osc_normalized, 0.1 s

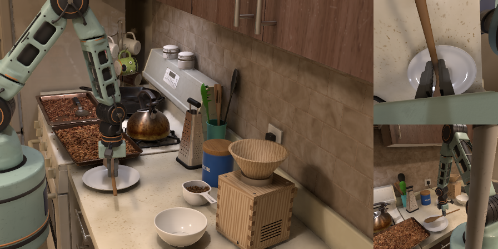R 381 -49 48, -1 -6 -100, -98 17 0, 10. Camera 47 -1555 805, 34 87 -34, 93 -36 3

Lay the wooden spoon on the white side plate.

[0.001, 0.001, -0.042, 0.000, 0.000, 0.000, 1.00]
